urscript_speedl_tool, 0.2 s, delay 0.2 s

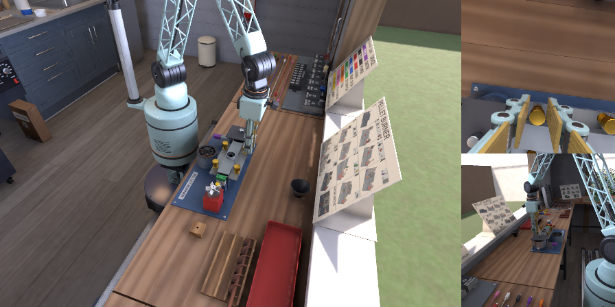R 102 710 852, -1 100 0, -31 0 -95, 30. Base. Camera 823, 2 66 75, 100 -3 0

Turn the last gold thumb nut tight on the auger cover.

speedl(in_tool([-0.026, 0.038, 0.002, 0.00, 0.00, 0.00]), a=5)
rq_move(212)
set_base([0.000, 0.000, 0.00])
